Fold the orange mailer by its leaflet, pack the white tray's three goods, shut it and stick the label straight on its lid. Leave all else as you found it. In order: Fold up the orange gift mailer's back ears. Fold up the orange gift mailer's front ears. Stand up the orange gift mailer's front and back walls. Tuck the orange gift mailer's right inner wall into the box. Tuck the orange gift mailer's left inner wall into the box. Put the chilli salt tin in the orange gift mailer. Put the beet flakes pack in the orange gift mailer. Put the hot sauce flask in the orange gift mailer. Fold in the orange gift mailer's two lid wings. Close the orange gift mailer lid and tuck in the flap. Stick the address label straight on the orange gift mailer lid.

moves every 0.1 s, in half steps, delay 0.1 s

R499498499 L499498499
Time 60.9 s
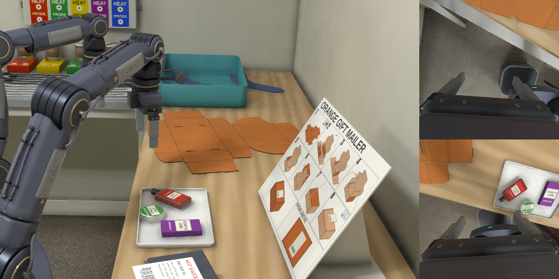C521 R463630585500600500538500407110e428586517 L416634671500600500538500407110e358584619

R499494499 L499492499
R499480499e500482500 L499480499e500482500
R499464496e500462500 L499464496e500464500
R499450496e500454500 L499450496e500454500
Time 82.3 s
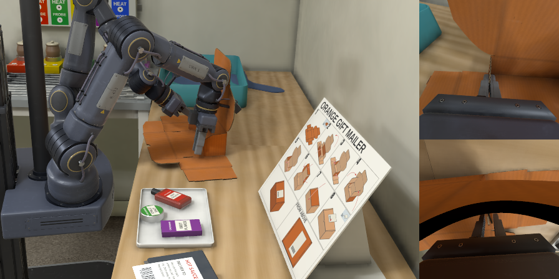C521 R495659638483599496522500402018e452568593 L496656695578560517522500402002e406562711

R493408498503500486522
R496416493502500487500
R499444487502500490500
R511470468505500493500
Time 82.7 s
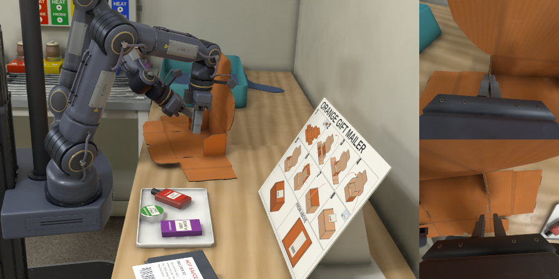C521 R494643637492600498522500402018e444565588 L496656695578560517522500402002e406562711

R522486444507500496500
R532494422507500496500
R535498411507500496500
R535506411507500496500
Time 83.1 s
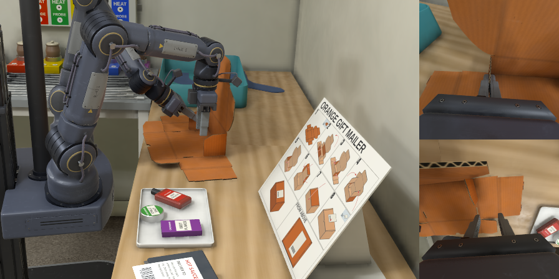C521 R500641622496600504522505403040e438564580 L496656695578560517522500402002e406562711

R530516421507502496500
R523532436506500497500
R518546446
R512554459501500499500
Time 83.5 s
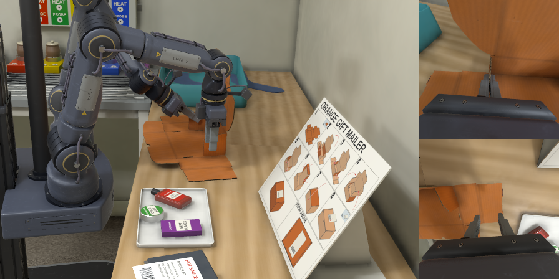C521 R505646609497600508522509403040e437564576 L496656695578560517522500402002e406562711

R507554469
R502538485
R500516494
hold
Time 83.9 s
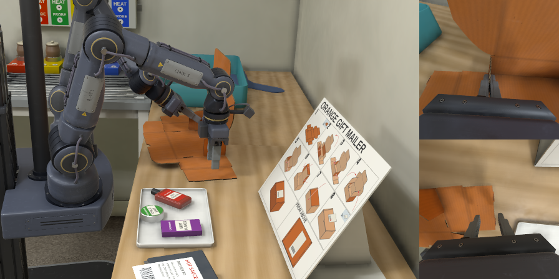C521 R507655603498600509522509403040e440565576 L496656695578560517522500402002e406562711

hold
L503508503498500507500
L506502503496500517500
L508496503495498527500
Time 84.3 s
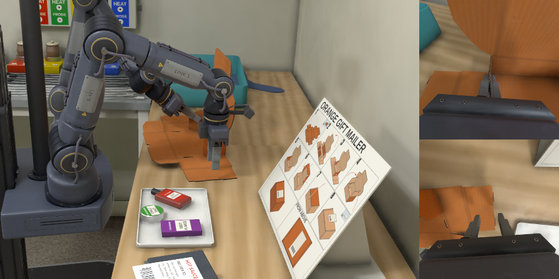C521 R507655603498600509522509403040e440565576 L496656695577562517521500402002e406562711

L511492503493498531500e497502511
L513492505493500531500e508506520
L514492506491500532500
L515492505491500535500
